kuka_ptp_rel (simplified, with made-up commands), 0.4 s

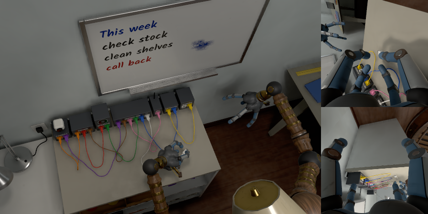R joints 60 57 -68 77 81 -91 -115, 744 -405 94, 9 49 -86, -59 73 35, 195, tips 0 -110 179, 109 0 179, 0 109 179, -109 0 179. L joints -70 5 68 119 43 -93 -8, 600 -2 74, 30 -74 -61, -82 13 -56, 42, tips 0 31 179, 31 0 179, 0 -31 179, -31 0 179. Torso joints 298. Base. Camera 67 357 1755, 44 -17 -88, -29 -96 4

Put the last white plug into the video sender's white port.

R: PTP_REL {A1 0.08, A2 -0.02, A3 -0.02, A4 0.23, A5 -0.03, A6 -0.03, A7 0.13}
L: PTP_REL {A1 6.13, A2 6.22, A3 -1.49, A4 -5.03, A5 -0.80, A6 -7.70, A7 -9.94}
L: GRIP(42.1)
